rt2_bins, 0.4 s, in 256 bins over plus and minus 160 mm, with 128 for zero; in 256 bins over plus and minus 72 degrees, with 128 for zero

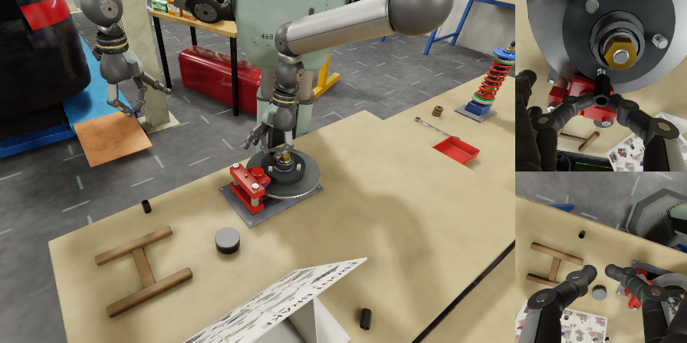R 413 -360 313, -1 0 -100, -91 41 0, 8, tips 0 -14 145, 23 102 129, 0 12 147, -23 102 130. L 338 -8 157, 23 -12 -97, 47 88 0, 14, tips 0 17 144, 23 -77 145, 0 -14 146, -23 -78 145. Base. Camera 1030 42 707, -74 -10 -67, -14 99 1

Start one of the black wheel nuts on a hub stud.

0 128 128 128 128 128 128 238 128 128 128 128 128 128 128 128 128 128 128 128 130 126 128 127 133 128 255 128 128 128 128 128 128 128 128 128 128 128 128 128 128 128
